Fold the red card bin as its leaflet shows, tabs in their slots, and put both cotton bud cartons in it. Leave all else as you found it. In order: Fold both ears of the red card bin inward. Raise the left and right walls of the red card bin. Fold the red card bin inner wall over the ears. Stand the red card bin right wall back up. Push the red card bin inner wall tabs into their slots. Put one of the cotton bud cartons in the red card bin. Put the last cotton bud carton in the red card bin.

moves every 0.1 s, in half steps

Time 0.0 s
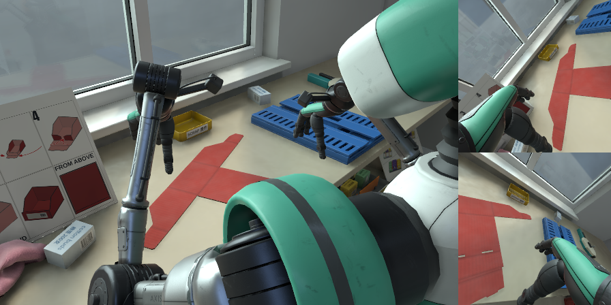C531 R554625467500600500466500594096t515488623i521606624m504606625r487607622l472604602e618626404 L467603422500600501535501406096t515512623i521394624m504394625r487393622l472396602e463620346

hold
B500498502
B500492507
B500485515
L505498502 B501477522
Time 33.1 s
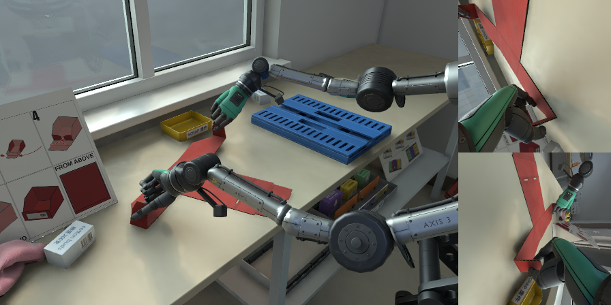C531 R495640521446579531462510408000t516541622i517552624m507545563r490543556l478542551e603600496 L449646430417551478503465406028t516482625i515423628m506457567r490460560l479461554e554613367

L506500511486492508500t500486497i501513496m500500497r500499497l500499498
L504500512487490505500t500480497i501518496m500500497l500499498
L504500512488488502500t500486498i500513497
L505498513492486502500t500497500i500501500m500500501r500500501l501501501
L504500512496484502500t500506501i499494501m500500505r500502503l500501502
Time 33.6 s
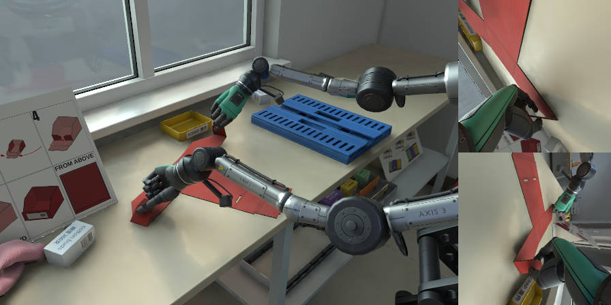C531 R495640521446579531462510408000t515541622i517552624m507545563r490543556l478542551e603600496 L450646432418546466513457411004t515467623i516439624m507457564r490459557l479460552e555611374

L503502510501482497500t500515501i499485502m500500510r500500505l500501505
L503500510504480495500t500507501i499494501r500500505
L503502510508478494500t501509500i500493500r500500504
L500502509510476493500t500504500i500499500r500500502l501500502
L500502509513476491500r500500502
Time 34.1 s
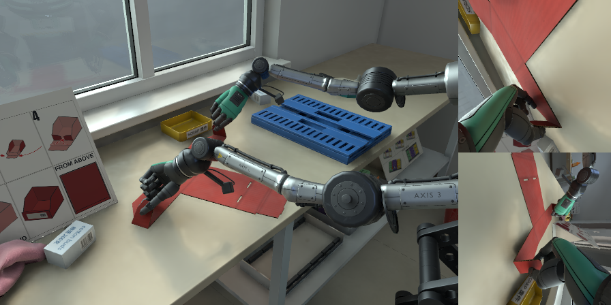C531 R495640521446579531462510408000t515541622i517552624m507545563r490543556l478542551e603600496 L451646434430553452530461413025t515482624i515428625m507457574r490460564l479461558e555605383

L501502506517478489500t500499500i500501500r500499502l500500502
L501502506522480486500t501491499i501504499l500500501
L500504504526478486500t501484498i501510498m500500497r500499498l500499498
L499504503527478488500t502480496i502514497
L498502501529480487500m500500497r500500497
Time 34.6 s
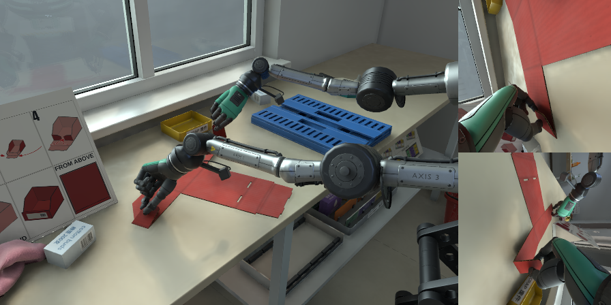C531 R495640521446579531462510408000t515541622i517553624m507545563r490543556l478542551e603600496 L451648435447571453544476413003t515467622i516440623m507457571r490459563l479460557e554594390

L497500499531482490500t501488497i501509498m500500497r500500497l501499498e488502477
L499500498528486494500t500497500i500503500m500500497l501499498
L503506496518492495500t499514504i498488504m500500505r500501503l500501503
Lt500518504i498485504r500501505l501502503
L499502498t501519504l500502503
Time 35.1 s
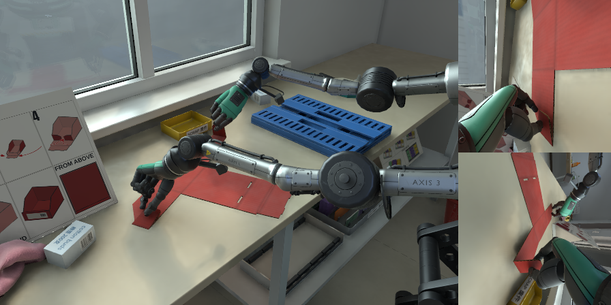C531 R495640520446579531462510408000t515541622i517553624m507545563r490543556l478542551e603600496 L451648435454580462550489414013t514474624i515436625m507457574r491460565l479461558e552597385

Lt501512502i499491502l500500502
Lt502507501i500492501
L500500500500500500500t502502500
Lt502499500i500492501
L499502498t501497499i499495501
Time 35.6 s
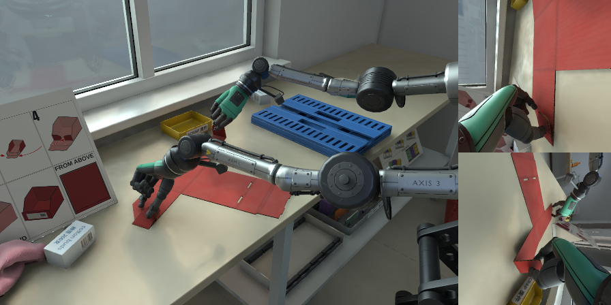C531 R495640521446579531462510408000t515541622i517553624m507545563r490543556l478542551e603600496 L451647436454581462551489415024t515482625i515430625m507457575r490460566l479461560e552597384

Lt501496499
Rt505520491 Lt501495499
Rt504519492i504480490 L500504500t501495499
Rt504517493i504482491 L500506500t501495499i500498500
Rt503515494i503484492 L500510500498502501500t500495500i500499500
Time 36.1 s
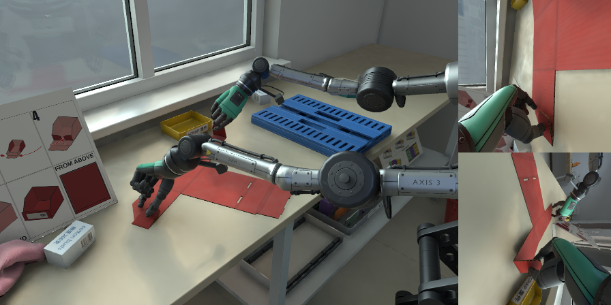C531 R495640521446579531462510408000t516540623i517552624m507545563r490543556l478542551e603600496 L451647436454580463551489414019t516477624i514430626m507457575r490460566l479461560e552597385

R498500501t503514495i503485493 Lt500496500
Rt503513495i502486493
Rt502512495 Li501499500
Ri501487494 Lt501498500
Rt503512496i502488495 L501508497497502499500t501501500i501497500
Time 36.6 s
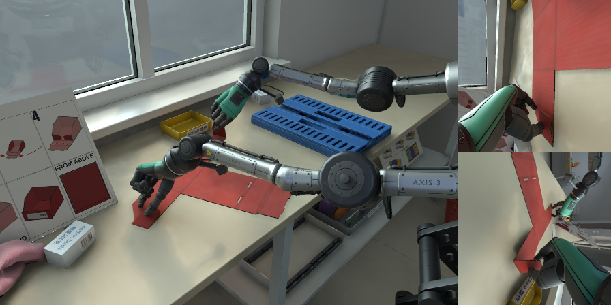C531 R495640521446579531462510408000t516540623i517552624m507545563r490543556l478542551e602600496 L451648436453580463550489414016t515474624i514430625m507457575r490460566l479461560e552597385

Rt503512496 L499504498488508502500t500501500
L499502498478514505500t500503500i501495501
L500498500472516506500t500505500i501494501
L502496499472518506500
L501492497474518507500t500507500i500491501
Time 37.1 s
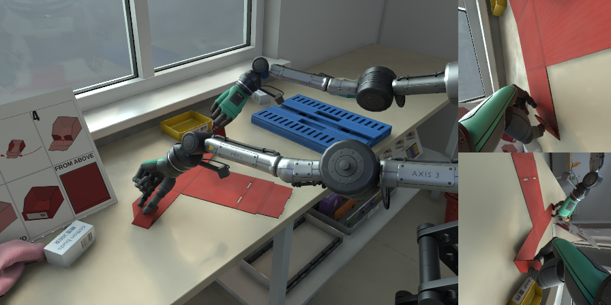C531 R495640521446579531462510408000t516540623i517553624m507545563r490543556l478542551e602600496 L451646436444569454540474412023t515479624i516426626m507457575r490460566l479461560e553594388

L498492496478518505500t500505500i500494500
L498490496482520505500t501507500i500494500
L499488498488520502500t501502500i500499499
L499490494491520500500t500501500
L500488496496520500500t500498500
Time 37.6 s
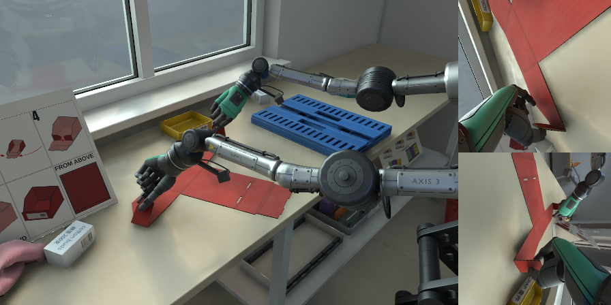C531 R494640521446579531462510408000t516540623i517553624m507545563r490543556l478542551e602600496 L450644435435562456527464411032t515485624i516420625m507457575r490460566l479461560e552597385

L501490493499520498500t500496500i500502500
L500490491502520499500t500492499i500507500m500500498r500499498l500500498
L499490489502522499500t501487498i501512499m500500497r500500497l500500497
L501490488502522499500t501486498i501513498m500500497l501500497
Rt502511496 L501488488504522498500t499503501i499498501m499500501r500500502l500500501
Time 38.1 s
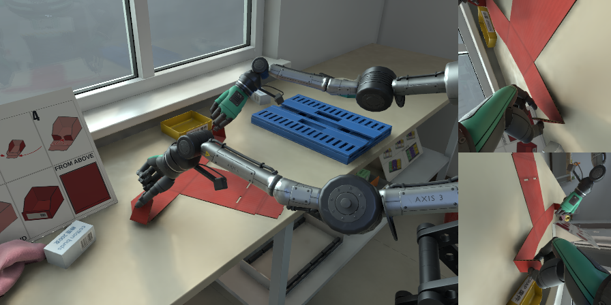C531 R494640521446579531462510408000t516540623i517553624m507545563r490543556l478542551e602600496 L450641433427562471506464407012t516472623i516433624m507457572r491460564l479461557e551602375

L501490486504522495500i499495501r500500502
L502490483506524494500t499508501i499494501m500500502
L502492483508524494500t500501500i499500500
L501492481510524493500i500501500
L501490481511526492500t500498500
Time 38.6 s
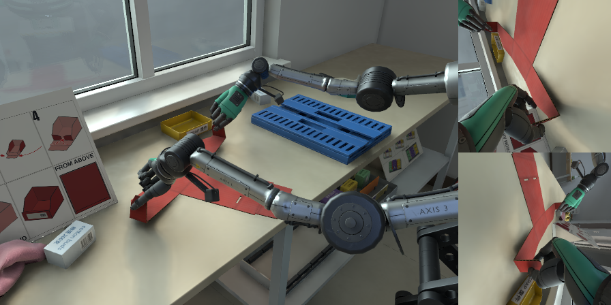C531 R494640521446579531462510408000t516540623i517553624m507545563r490543556l478542551e602600496 L450639429427567492483471406022t515479624i515427625m506457574r491460566l479461559e549604368

L502490478513526491500t500496500i500503500
L502490478516526487500t500499500i500501500
L501490477518526486500t500497500i500503500
L502490478520526487500t501492498i501509498m500500498r499500498l500500499
L501494486513518491500t500499500i500502500m500499500r499500500l501500500
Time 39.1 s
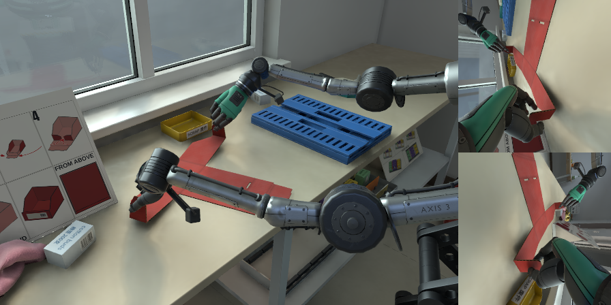C531 R494640521446579531462510408000t516540623i517553624m507545563r490543556l478542551e602600496 L451637425436574520459488410012t515473623i516434624m507457573r490460565l478461559e547599365

L502498495i500498500r500500501l500500501
Li499496501m500500502
hold
Lt500501500
Lt500499500i500501500
L496502502496500505500t500496499i500504499m500500499r500500499l501500499
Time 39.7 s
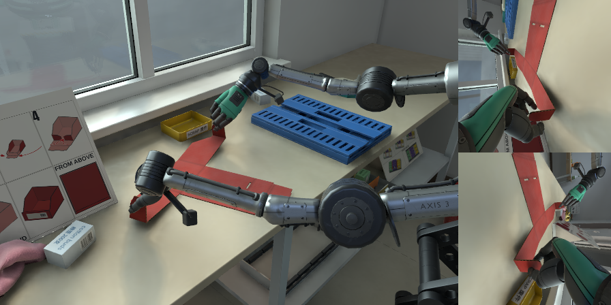C531 R494640521446579531462510408000t516540623i517553624m507545563r490543556l478542551e602600496 L451637425437574521457489410017t515476624i515430625m507457575r490460566l478461560e546597366

L494504506492500506500t500499500i500502500r499500500l501500500
L496502505493500504500t500496500i500504500
Lm500500501
Li500505500
Lt500497500i500505500
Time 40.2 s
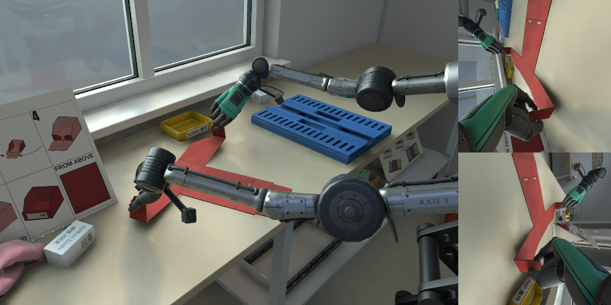C531 R494640521446579531462510408000t516540623i517553624m507545563r490543556l478542551e602600496 L450637425434573518458484411011t515471624i515435625m507457574r490460566l479461560e546596367

Lt500497500i500505500r501500500
Lt500497500i501505500
Lt500497500i501505500
Lt500497500i501505500
Lt499497500i500505500
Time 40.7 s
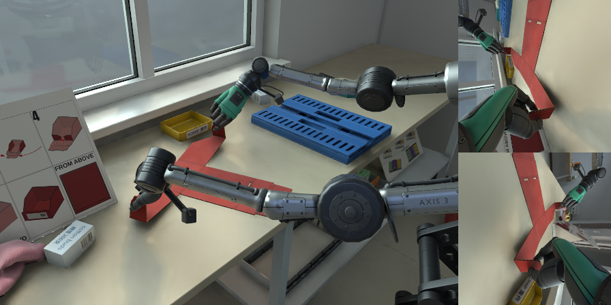C531 R494640521446579531462510408000t516540623i517553624m507545563r490543556l478542551e602600496 L450637425434573518458484411002t515467624i516443626m507457575r491460566l479461560e546596367

Lt499497500i500505500
Lt500497501i501505500
Lt500496500
Lt500495500
Lt501494498i501506498m500500499
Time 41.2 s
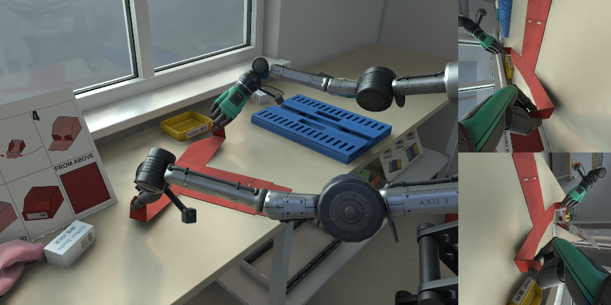C531 R494640521446579531462510408000t516540623i517553624m507545563r490543556l478542551e602600496 L450637425434573518458484411000t515463625i517448626m507457575r491460566l479461560e546596367

Lt502485494i503517493m500500497r500500498l500500498
Lt503476489i505527487r500500497l500500497
Lt504473487i506528485m500500497
Lm500500497r500500497l501500497
Lm500500497r500500497
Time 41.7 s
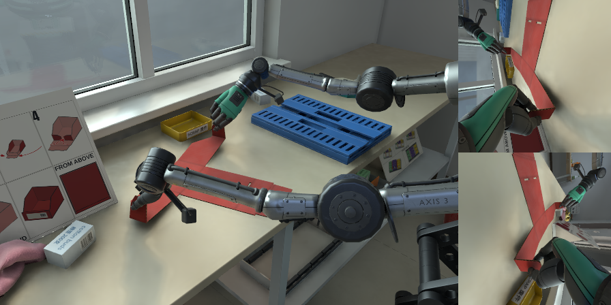C531 R494640521446579531462510408000t516540623i517553624m507545563r490543556l478542551e602600496 L450637425434573518458484411000t515461624i517450625m507457571r491460563l479461557e546596367

Lm500500497l501499498
Lm500500497r499500497l500500498
hold
R502498499502502499500t502514495i503484493 L501498502498500501500m500500497r500500497l500500498
R506490494513502495500t503521491i505478489 L511488508491500505500
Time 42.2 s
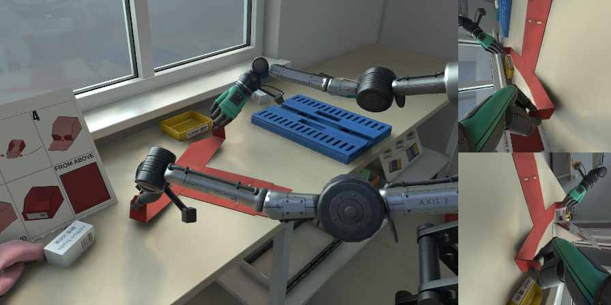C531 R495640521447579532461512409000t516540623i517552624m507545563r490543556l478542551e603600496 L450637425434573517458482411000t515462624i517450625m507457566r490460559l479460553e546596367

R515480490527504490500t503522490i505477488 L525478516485500510500
R519474485532504488500t503523490 L533472519482500512500t503473488m500499498r500499499l500499499
R519474485532504488500 L535470520479500511500
R518476486528504489500 L535472522479500511500
R516476487527502490500 L533476523479500511500m500499499r499499499l500499499
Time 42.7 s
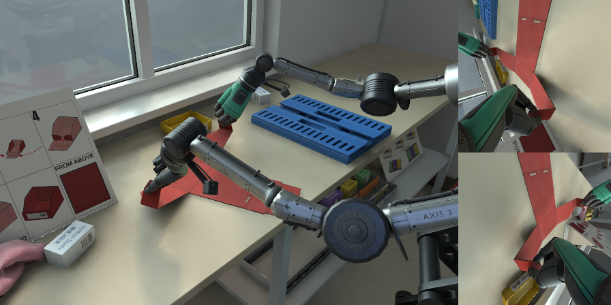C531 R500633518456571555461540417000t516540623i517552624m507545563r490543556l478542551e606604498 L459630430426567504461462416000t515462624i517450625m507456563r491459557l479459552e548603363

R516478487525502491500 L534476525479500511500
R515476485524500490500 L534476525479502511500
R515478485522500491500 L535476527481502510500r500498499
R514478484519500492500 L533476528481500510500
R514480484517500493500 L533478528478500509500
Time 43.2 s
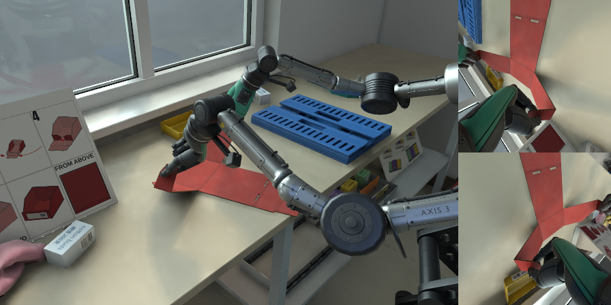C531 R504627515462562569465559427000t516540623i517552624m507545563r490543556l478542551e607604499 L467624437420559492466443425000t514462624i517450625m507455563r490457556l478458551e549603365

R512478484517498493500 L532482526478502509500
R509486491 L522488520488502507500
R504494495504500498500 L508494507
hold
R499500498 L500500500500500500500
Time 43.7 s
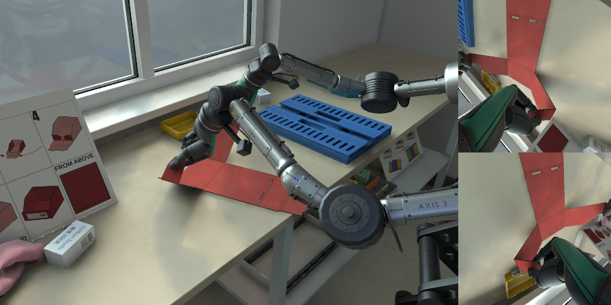C531 R505625513463558572467564431000t516540623i517552624m507545563r490543556l478542551e606603499 L471622440417555488468436430000t514462624i517450625m507455563r490457556l478458551e549602368

hold
hold
R499496494506494503500 L503496501497506506500
R498494488516486509500 L504494503494510514500
R497494486520482512500 L506492503494514519500
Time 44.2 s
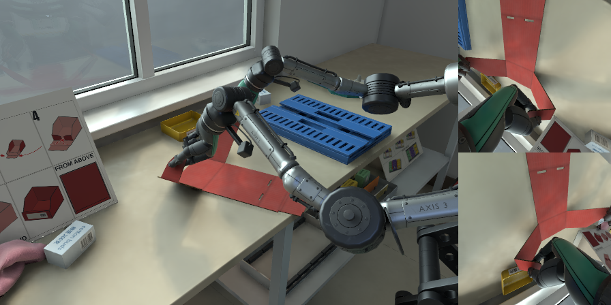C531 R504624512456551574469568434000t516540623i517552624m507545563r490543556l478542551e608605500 L471621440413549491469432434000t514462624i517450625m507455563r490457556l478458551e549603367

R497494486520482512500 L506492503494514519500
R497494486519482510500 L506494506494516519500
R496494484521482509500 L506494506492516520500
R496496484521482509500 L506494508492518520500
R497496486521480509500 L506494508493518517500
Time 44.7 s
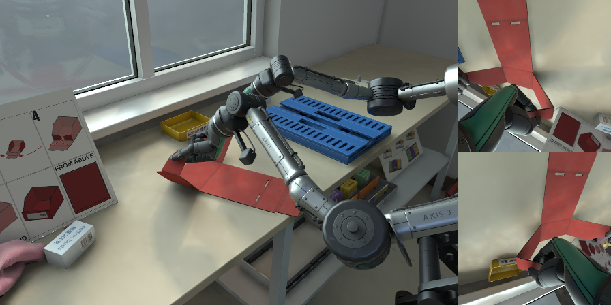C531 R502622508440533573472577443000t516540623i517552624m507545563r490543556l478542551e612608502 L472619442405532502473423443000t514462624i517450625m507455563r490457556l478458551e549606362

R495494487520480508500 L507494510493518517500e499500480
R495496487519480506500 L508496511492520520500
R497496486521478505500 L508496511492520520500
R496496484521478505500 L508496511492522518500
R495496487521480505500 L507494512490522519500
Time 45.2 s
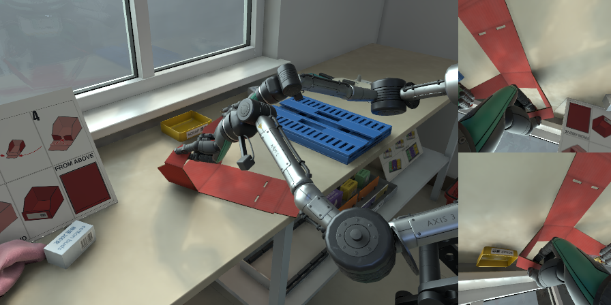C531 R501620504425516565478586454000t516540623i517552624m507545563r490543556l478542551e616609505 L474617446403516518477414453000t514462624i517451625m507455563r490457556l478458551e549606357

R494496485521480505500 L508494514490522519500t505473488i505526486
R496496484520478503500 L508496516490522519500
R496496484520478503500 L508498516489522517500
R492498481521478500500 L510498519489522517500
R491498478522476499500 L511496521487524518500
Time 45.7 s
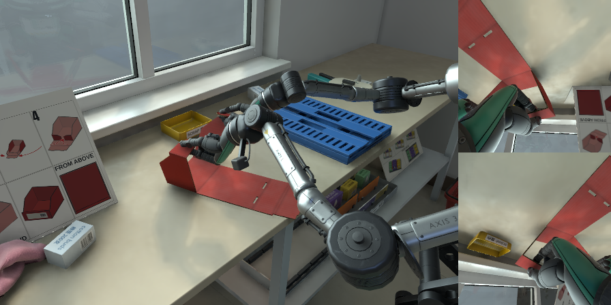C531 R498619499414504551485593467000t517540623i517552624m507545563r490543556l478542551e618609507 L477616452407503536485407466000t514462624i517451625m507455563r490457556l478458551e549606354

R490498476526474498500 L512496523483526518500
R489498474527474495500 L513498525480526518500
R489498474524476494500 L513498525479524516500
R491496478520480496500 L509498522480520513500
R492498484516484496500 L507496517487516509500
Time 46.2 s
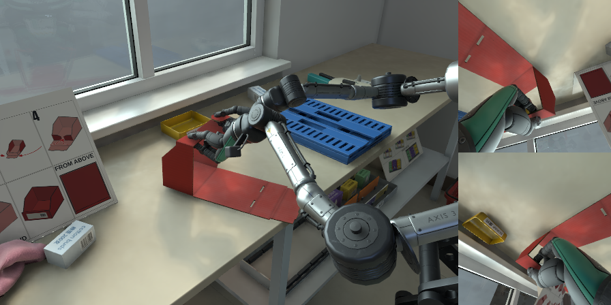C531 R495618492405498532493599486000t517540623i517552624m507545563r490543556l478542551e617606507 L480615459416498554494401486000t513462624i517451625m507455563r490457556l478458551e548604354

R495500491510490497500 L505498509493510504500t507473487
R501498502498498501500 L500500496502502499500
R507498512488504504500 L495500487511496494500
R512500523479508507500 L490502476519492490500
R516502530473512510500t501523489 L486502469524488485500
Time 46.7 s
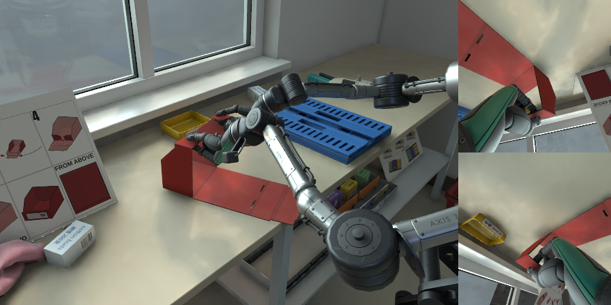C531 R496619494406498534490597478000t517540623i517552624m507545563r490543556l478542551e619607509 L479616455415498552489403478000t514462624i517451625m507455563r490457556l478458551e548604352

R519504535469514510500 L483504464527486483500
R518504538467514511500 L485504463529486482500
R516504534469512510500 L486504465527488483500
R514506531472510508500 L486504469525490482500
R512506527474510507500 L487506471523490483500
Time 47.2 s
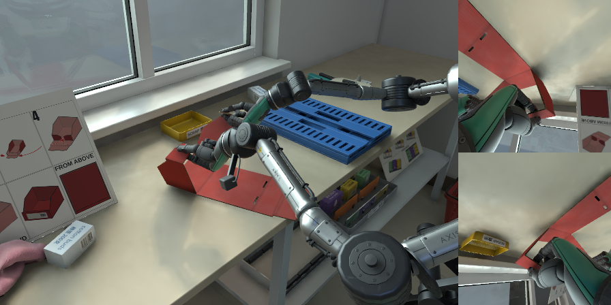C531 R501620504411501545478586454000t516540623i517552624m507545563r490543556l478542551e626610512 L474617446409501542478414453000t513461624i517451625m507455563r490457556l478458551e551608345

R511508526474508507500 L488508473521490484500t508473488
R513512525474508507500 L489512474521492484500
R513512525474508507500 L487512475521492484500
R512514523473508505500 L490516476523492483500
R511516526473508505500 L490516476522492482500
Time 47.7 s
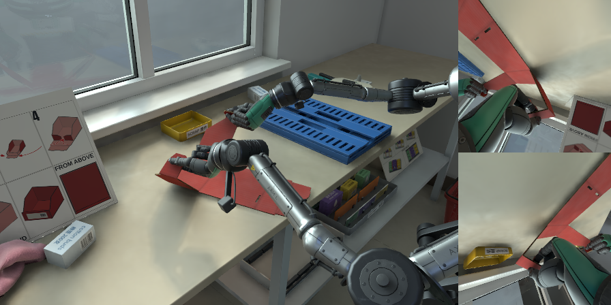C531 R504624511414508550469571436000t516540623i517552624m507545563r490543556l478542551e632613513 L471621439407508535469430435000t514462624i517451625m507455563r490457556l478458551e553611340

R510516524472508506500 L489518474520492482500
R511518521472506503500 L489516479520494482500
R508512514483504502500 L494512485514496488500
hold
L499500498t509473487
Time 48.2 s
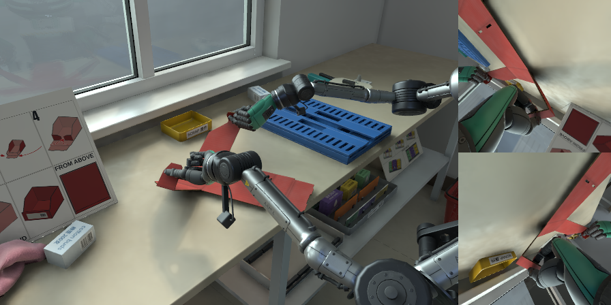C531 R506627515416514552465559427000t516540623i517552624m507545563r490543556l478542551e636614514 L469624435407514533465442427000t514462624i517451625m507455563r490457556l478458551e555612337

R500498500500500500500
R500498500
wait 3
Lt505484495i502515494
Lt500499500i500501500
Lt500501500i499500500
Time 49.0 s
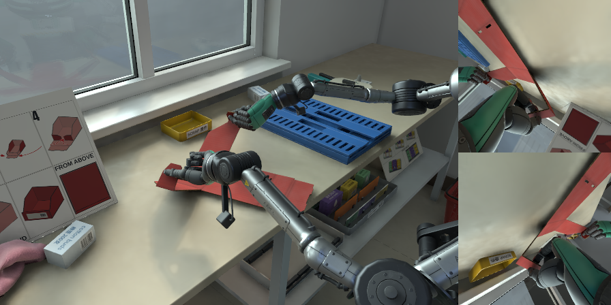C531 R506627515416514552465559427000t516540623i517552624m507545563r490543556l478542551e636614514 L469624435407514533465441427000t514462624i519450625m507455563r490457556l478458551e555612337

Lt500501500i499499500
Lt500501499i499499499
Lt500502499i500498499
Lt501507499i498484500m500501504r500501502l500501502
Lt501513500i498476499m500501506r500502506l500501503
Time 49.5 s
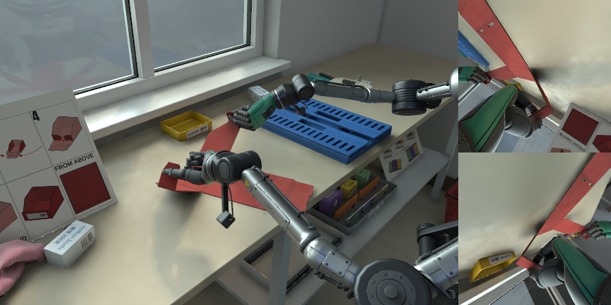C531 R506627515416514552465559427000t516540623i517552624m507545563r490543556l478542551e636614514 L469624435407514533465441427000t514467624i517450625m507455563r490457556l478458551e555612337

Li498478498m500500506r500501505l501503504
Lt500505500i499492499m500499504r500501503l501501505
Lt500499501i500501501m500501505r500500502l500500503
Lt500498500i500504501r500500502l500500503
Lm499501504r500500502
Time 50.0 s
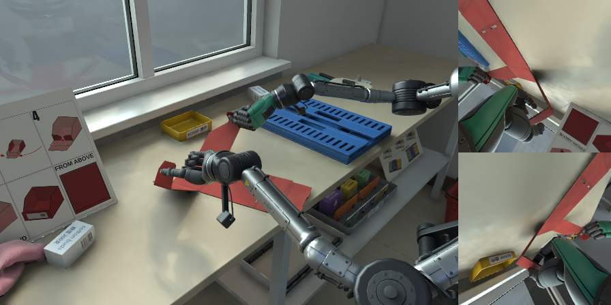C531 R506627515416514552465559427000t516540623i517552624m507545563r490543556l478542551e636614514 L469624435407514533465441427019t515477624i515429625m507456572r490459562l478460557e555612337

Lr500500502
L509498495t500501500i500499500r500500502l500500501
L525494487r500500502
L536492483t500502500i500498500
L540492486r500501501
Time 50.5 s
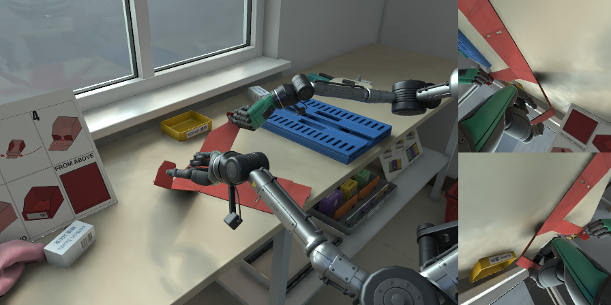C531 R506627515416514552465559427000t516540623i517552624m507545563r490543556l478542551e636614514 L474623433407514533465441427019t515477624i515429625m506457574r490459565l478461559e556613333

L537496494t500503500i499497500
L534498505499500498500i500498500
L533500512500498496500t501504500i500496500
L533500519502498490500t500503500
L534502521503496485500t500504500i500496500
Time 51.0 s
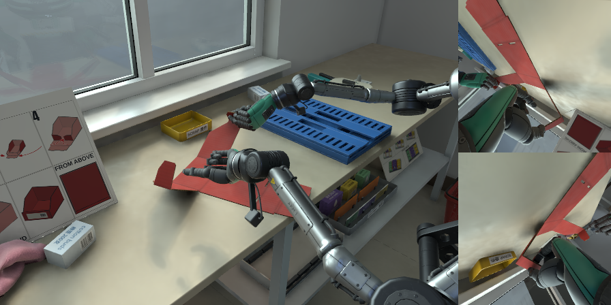C531 R506627515416514552465559427000t516540623i517552624m507545563r490543556l478542551e636614514 L482623434407516532465442426024t515480624i515426625m506456574r490460566l478461559e558615331

L535504524503494480500
L535506527501494477500t500504500i500496500
L534506530502494474500
L535506531503492471500t500504500i499496500
L535508531504490469500t500503500
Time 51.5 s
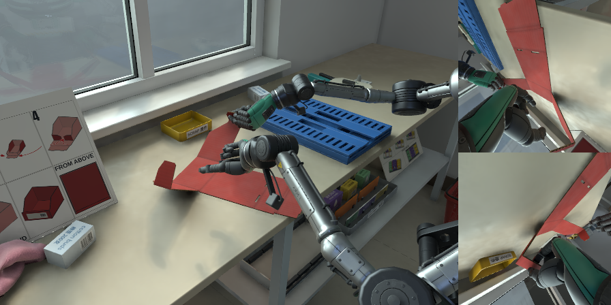C531 R506627515416514552465559427000t516540623i517552624m507545563r490543556l478542551e636614514 L493626441411537527457453423032t515486624i515420626m506456574r490460566l478461559e557616338

L535510531505490466500t500504500i500497500
L533512532505490463500
L531510533504490464500t500504500i500496500
L531512533504492464500i500497500
L530514531505492463500t500504500i500496500
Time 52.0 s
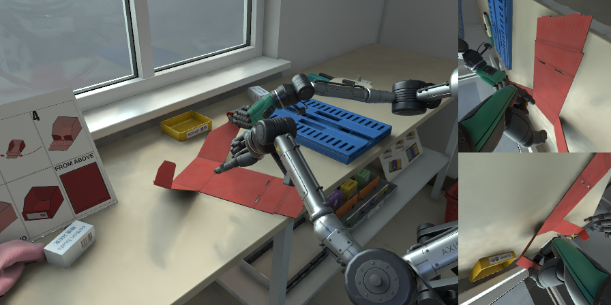C531 R506627515416514552465559427000t516540623i517552624m507545563r490543556l478542551e636614514 L502630450425563522452471417040t515491624i515415626m506456574r490460566l478461559e556618349

L528514531505490463500
L525514530504490464500t500504500i500496500
L523516526503490467500
L520518525503492471500t500504500i500496500
L518518522504492473500
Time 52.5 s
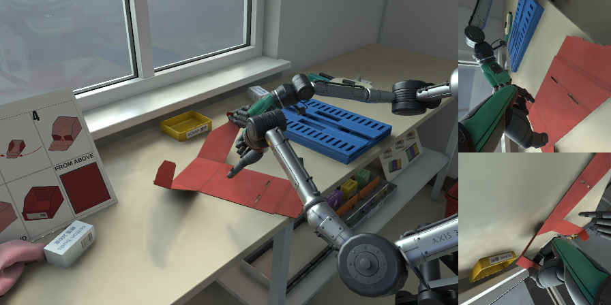C531 R506627515416514552465559427000t516540623i517552624m507545563r490543556l478542551e636614514 L509635457447583519453489412047t515496624i515410626m506456574r490460566l478461559e556618358

L515516519503494476500t500504500i500496500
L513518516502494478500
L512518514502496483500t500504500i500496500
L510518510502496487500i500498500
L505518504501498493500t500503500i500498500
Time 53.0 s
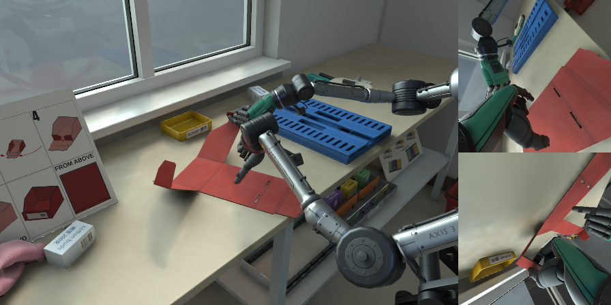C531 R506627515416514552465559427000t516540623i517552624m507545563r490543556l478542551e636614514 L513640461461590518456499410055t515500624i515405626m506456574r490460566l478461559e558619363

L501518502
L500518500502500499500
L500518500
L500518500500500500500
L502520499
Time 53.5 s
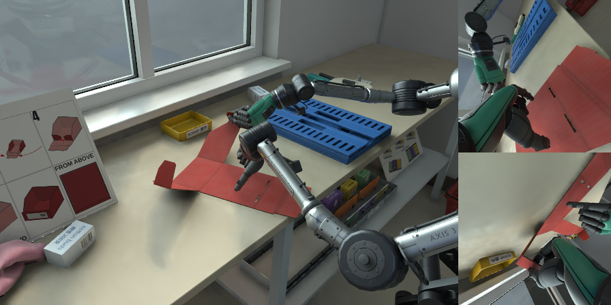C531 R506627515416514552465559427000t516540623i517552624m507545563r490543556l478542551e636614514 L513645462463591518457501410058t515503624i515404626m506456574r490460566l478461559e559621363

L502520499
L500520500
L500516500
hold
hold
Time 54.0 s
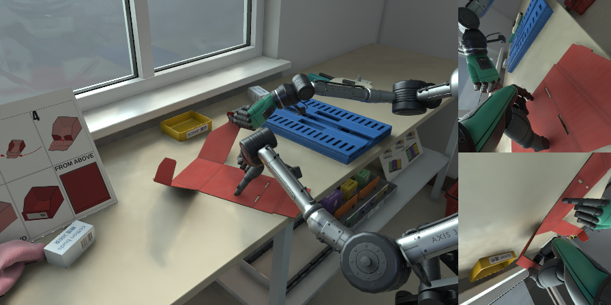C531 R506627515416514552465559427000t516540623i517552624m507545563r490543556l478542551e636614514 L514649462463591518457501410058t513503624i514404625m506456574r490460566l478461559e560622363

Lt503499501
hold
Li501501500
L499508498
L499512498t502494501i501506501m500500499r500500499
Lt502488501i501512502m501500497r500500497l501500497
